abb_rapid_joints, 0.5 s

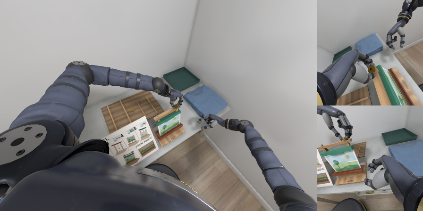R joints 28 33 -39 69 104 -60 -24, 499 -124 944, -44 62 -64, 82 58 0, 25, tips 16 27 124, 23 68 126, 7 67 125, -10 40 66, -22 39 60. L joints 76 43 -100 104 59 -36 42, 514 67 1040, -12 -18 -98, -81 58 -1, 18, tips 14 -30 124, 24 -62 125, 7 -64 125, -11 -43 56, -22 -42 51. Torso joints 886. Base. Head 22 55. Camera 117 27 1586, 53 22 -82, 38 -93 0
T_ROB_R: MoveAbsJ [27.7,32.7,-39.5,68.7,104.2,-60.2,-24.0], vmax, fine, tool0;
T_ROB_R: g_MoveTo 25.4;
T_ROB_R: Set_thumb [15.5,26.9,124.3];
T_ROB_R: Set_index [23.4,67.5,125.7];
T_ROB_R: Set_middle [6.6,67.1,125.2];
T_ROB_R: Set_ring [-10.1,40.1,65.6];
T_ROB_R: Set_little [-21.5,39.3,59.8];
T_ROB_L: MoveAbsJ [75.6,42.7,-100.2,104.4,59.4,-36.2,42.5], vmax, fine, tool0;
T_ROB_L: g_MoveTo 18.1;
T_ROB_L: Set_thumb [14.2,-29.8,124.1];
T_ROB_L: Set_index [24.1,-61.7,125.2];
T_ROB_L: Set_middle [6.9,-64.2,125.3];
T_ROB_L: Set_ring [-10.5,-43.3,55.7];
T_ROB_L: Set_little [-21.9,-41.6,50.6];
Set_torso [885.9];
Set_base [0.0,0.0,0.0];
Set_head [22.0,55.0];

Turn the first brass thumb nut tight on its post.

T_ROB_R: MoveAbsJ [27.7,32.8,-39.4,68.8,104.3,-60.2,-23.9], vmax, fine, tool0;
T_ROB_R: g_MoveTo 25.3;
T_ROB_R: Set_thumb [15.6,26.9,124.3];
T_ROB_R: Set_index [23.4,67.6,125.7];
T_ROB_R: Set_ring [-10.1,40.1,65.8];
T_ROB_R: Set_little [-21.3,39.3,59.8];
T_ROB_L: MoveAbsJ [70.5,40.6,-93.1,107.2,47.1,-51.7,64.4], vmax, fine, tool0;
T_ROB_L: g_MoveTo 25.9;
T_ROB_L: Set_thumb [14.1,-25.4,124.3];
T_ROB_L: Set_index [24.3,-66.4,125.3];
T_ROB_L: Set_middle [7.0,-68.8,125.5];
T_ROB_L: Set_ring [-10.3,-42.8,55.8];
T_ROB_L: Set_little [-21.1,-40.7,51.4];
Set_torso [884.8];
Set_head [21.9,55.0];
